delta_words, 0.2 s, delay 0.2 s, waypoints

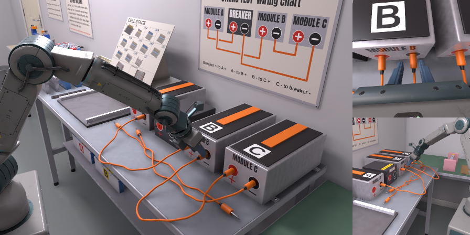R 73 516 823, 45 82 35, 64 -1 -77, 34. Camera 1451, 0 43 90, 100 0 0

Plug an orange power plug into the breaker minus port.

R left 75 up 35 away 14 ccw 15
